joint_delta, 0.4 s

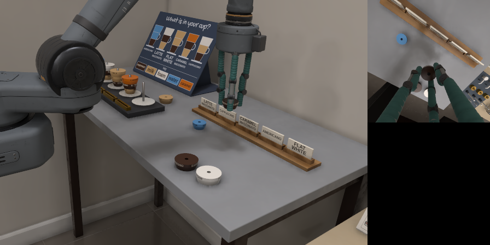R joints 30 -28 31 83 -22 77 80, 604 -95 134, 1 0 -100, 97 -24 1, 39. Torso joints 739. Base. Camera -19 -727 444, 55 74 -39, 81 -58 5

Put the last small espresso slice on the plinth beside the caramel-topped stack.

R424455463550509487623491 B500500500
